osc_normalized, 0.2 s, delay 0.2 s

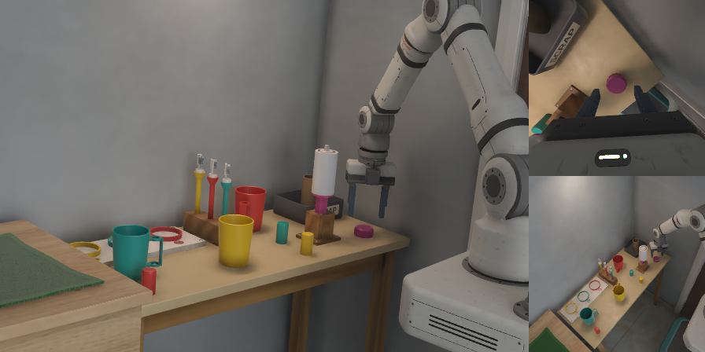R 543 -235 60, 0 0 -100, -72 -69 0, 62. Base. Camera -602 1440 645, 64 -73 -25, -74 -67 7

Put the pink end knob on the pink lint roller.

[-0.003, 0.003, -0.063, 0.000, 0.000, 0.000, -0.13, 0.000, 0.000, 0.000]
